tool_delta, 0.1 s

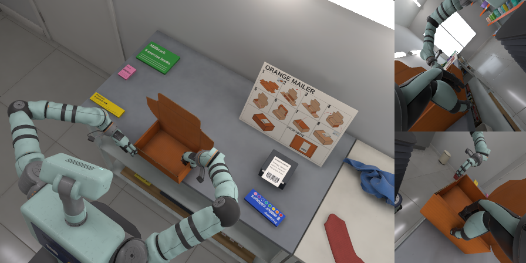R -16 1427 631, -4 100 3, -79 -5 61, 14, tips 12 27 105, 18 54 105, 4 52 105. L -270 1432 691, 29 94 -19, -79 34 51, 29, tips 12 -18 104, 18 -60 106, 3 -60 105. Base. Camera 2300, 1 87 48, 100 -1 0

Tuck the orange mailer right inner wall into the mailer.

R500500501500500500486t500506499i500496500m500495500 L496502507500500500499t500500501m500501500 B500500500
